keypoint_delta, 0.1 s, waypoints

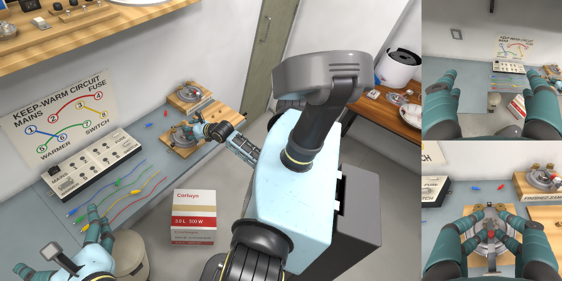R -25 881 847, -59 57 58, 70 -2 72, 22, tips 19 -19 131, 19 19 131, -19 12 130, -19 -15 130. L -208 489 182, -62 46 63, 66 -12 74, 112, tips 19 66 131, 19 -66 131, -19 -66 131, -19 66 131. Base. Camera 976, 6 75 66, 100 -8 0

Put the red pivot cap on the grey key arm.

R499502499497501496503501503t500501500i500500500m500497498r500503499 L500500500500500500500500500 B500500500
